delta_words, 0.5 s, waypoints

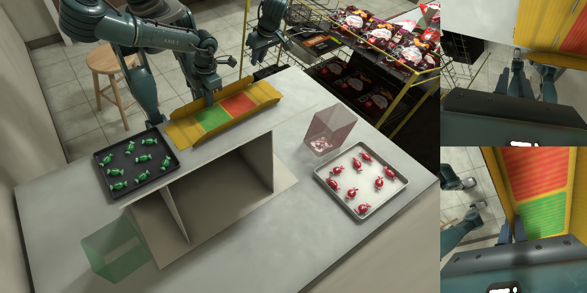R -32 638 652, 4 100 -6, 53 -7 -85, 7. L 138 583 805, -11 98 18, -85 0 -53, 20. Base. Camera 652, 1 81 59, 100 -1 0

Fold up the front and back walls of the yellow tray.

R down 2 tipaway 0 close 7 L right 1 down 1 near 1 tipaway 0 close 13 B500500500
